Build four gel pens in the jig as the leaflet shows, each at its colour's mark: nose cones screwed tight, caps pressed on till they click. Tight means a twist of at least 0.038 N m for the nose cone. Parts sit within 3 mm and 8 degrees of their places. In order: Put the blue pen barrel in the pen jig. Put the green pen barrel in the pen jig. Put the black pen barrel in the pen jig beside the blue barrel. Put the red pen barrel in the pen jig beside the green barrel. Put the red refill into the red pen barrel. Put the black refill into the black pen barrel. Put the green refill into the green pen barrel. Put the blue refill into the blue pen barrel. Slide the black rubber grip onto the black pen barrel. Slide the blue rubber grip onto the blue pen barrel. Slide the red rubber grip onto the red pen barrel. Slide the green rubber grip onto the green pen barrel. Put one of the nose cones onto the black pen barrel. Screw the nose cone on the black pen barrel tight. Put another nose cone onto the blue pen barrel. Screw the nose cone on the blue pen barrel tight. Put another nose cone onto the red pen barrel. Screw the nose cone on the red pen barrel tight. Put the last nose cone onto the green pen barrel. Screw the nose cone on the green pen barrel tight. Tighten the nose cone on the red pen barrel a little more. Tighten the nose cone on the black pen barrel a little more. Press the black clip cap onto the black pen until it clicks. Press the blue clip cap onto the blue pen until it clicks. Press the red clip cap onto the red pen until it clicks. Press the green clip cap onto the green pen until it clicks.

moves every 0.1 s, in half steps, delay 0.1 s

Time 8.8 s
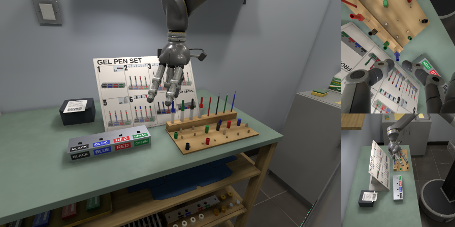C527 R503555398498600494462494408016t500480676i530624658m500518678r470624658e570443342

R499512497
R499520497
R500524500
R500524500
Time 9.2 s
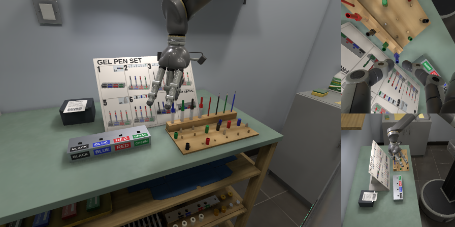C527 R503558398498600494461494408016t500480676i530624658m500518678r470624658e570444343

R500520500
R501516498
R500510500
R500504500
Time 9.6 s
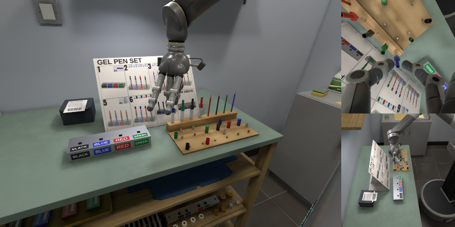C527 R503563398498600494461494408016t500480676i530624658m500518678r470624658e570446344

hold
R500500500
hold
hold
Rt500506500m500488497
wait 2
